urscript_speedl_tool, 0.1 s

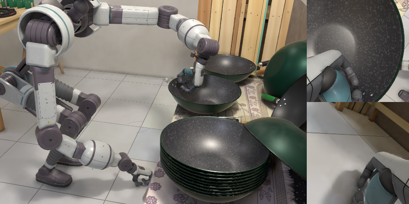R -35 1348 1522, 4 100 1, 95 -4 32, 2, tips 24 41 133, 27 74 135, 9 54 93. L 151 710 1572, -73 55 41, -44 -83 35, 3, tips 24 -41 133, 27 -75 135, 9 -54 93. Base. Camera 1347, 1 46 89, 100 -2 0

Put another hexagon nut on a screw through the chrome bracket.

speedl(in_tool([-0.006, 0.003, 0.002, 0.00, 0.00, 0.00]), a=5) # right
rq_move(255) # right
set_thumb([0.000, 0.025, 0.000]) # right
set_index([0.012, -0.039, -0.005]) # right
set_middle([0.000, 0.000, 0.000]) # right
speedl(in_tool([0.000, 0.000, 0.000, 0.00, 0.00, 0.00]), a=5) # left
rq_move(249) # left
set_thumb([0.000, 0.000, 0.000]) # left
set_index([0.000, 0.000, 0.000]) # left
set_middle([0.000, 0.000, 0.000]) # left
set_base([0.000, 0.000, 0.00])
